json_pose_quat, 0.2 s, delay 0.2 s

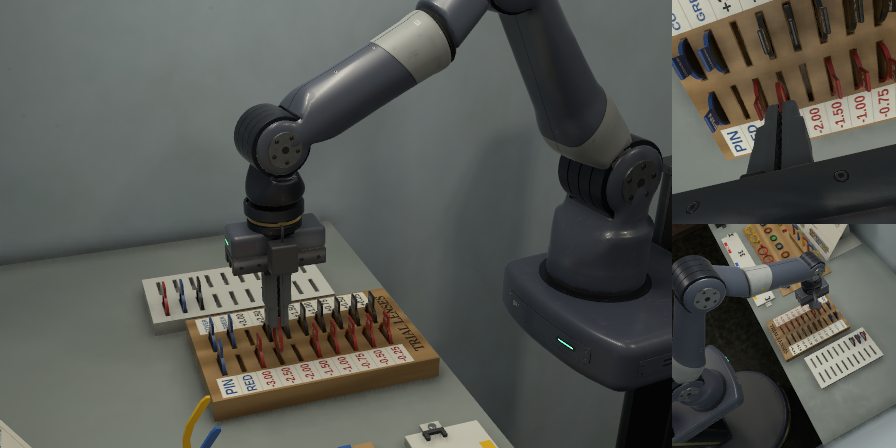R 577 25 89, 0 0 -100, -100 10 0, 2. Camera 872 856 609, -37 -83 -41, -91 41 0
{"arm": {"position": [0.577, 0.025, 0.089], "rotation": [0.002, -0.672, 0.740, 0.000], "gripper": 0.002}}

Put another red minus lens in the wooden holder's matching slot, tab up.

{"arm": {"position": [0.577, 0.024, 0.084], "rotation": [0.003, -0.672, 0.740, 0.000], "gripper": 0.000}}
